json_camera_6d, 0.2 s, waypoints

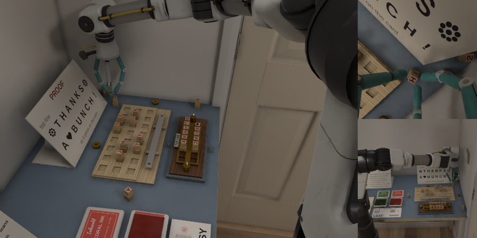R -244 -101 1090, -4 77 64, -16 -64 75, 23, tips 0 -27 199, 12 7 199, -12 7 199. Base. Camera 691, 5 -77 -64
{"arm": {"position": [-0.244, -0.101, 1.090], "rotation": [-0.986, 0.071, -0.148, -0.159, -0.638, 0.754], "gripper": 0.023, "thumb": [0.000, -0.027, 0.199], "index": [0.012, 0.007, 0.199], "middle": [-0.012, 0.007, 0.199]}, "base": [0.000, 0.000, 0.000]}

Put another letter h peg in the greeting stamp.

{"arm": {"position": [-0.241, -0.098, 1.096], "rotation": [-0.986, 0.071, -0.148, -0.159, -0.637, 0.754], "gripper": 0.023, "thumb": [0.000, -0.027, 0.199], "index": [0.012, 0.006, 0.199], "middle": [-0.012, 0.007, 0.199]}, "base": [0.000, 0.000, 0.000]}
